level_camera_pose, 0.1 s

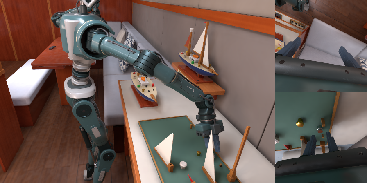R 334 574 618, 20 87 -46, 92 0 40, 30. L -315 269 1591, 1 100 -1, -36 1 93, 110. Base. Camera 629, 1 44 90, 100 -2 0
R584644404520587454592500540030 L421567648501600499464501593110 B500500500

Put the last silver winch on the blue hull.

R583647404520587454592500540030
